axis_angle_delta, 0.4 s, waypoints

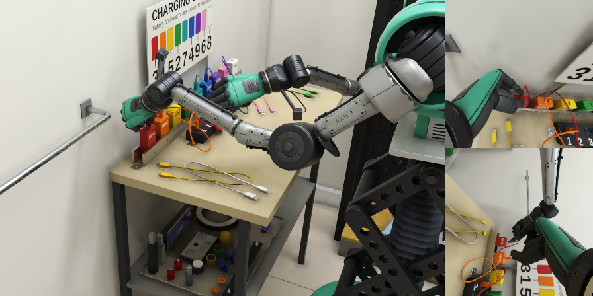R 499 91 165, 77 -9 -63, 31 92 24, 14, tips 15 26 124, 15 67 126, 6 43 74, -10 40 66, -21 39 59. L 676 134 117, 9 -65 -76, -93 -32 17, 1, tips 13 -36 124, 18 -57 126, 7 -45 62, -10 -43 56, -22 -42 51. Base. Camera 17 1188 744, 33 -80 -50, -91 -40 4

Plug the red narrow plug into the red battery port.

right position: 0.0 0.0 0.0; gripper: 1.4; thumb: 0.0 0.0 0.0; index: 0.0 0.1 0.0; middle: 0.0 0.0 0.0; ring: 0.0 0.0 0.0; little: 0.0 0.1 -0.1
left position: 0.1 0.0 0.6; rotation: 0.07 0.03 -1.00 4.5; gripper: 0.0; thumb: 0.5 -2.6 -1.0; index: 0.3 2.4 -1.1; middle: 0.0 0.1 0.1; ring: 0.0 0.0 0.0; little: 0.1 0.1 0.1
base: 0.0 -0.1 0.0
